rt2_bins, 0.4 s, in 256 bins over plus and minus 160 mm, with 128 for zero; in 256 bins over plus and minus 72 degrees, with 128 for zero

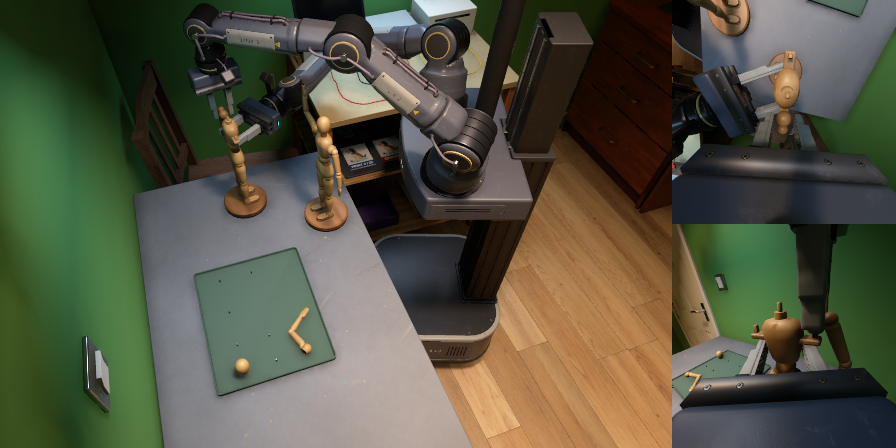R 614 114 247, 61 79 1, 79 -61 -1, 47. L 635 78 294, 0 0 -100, 87 49 0, 28. Base. Camera 336 1092 1088, 2 -64 -77, -100 -2 -1

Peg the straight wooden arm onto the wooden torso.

0 128 128 128 128 128 128 169 137 136 138 128 128 128 191 128 128 128
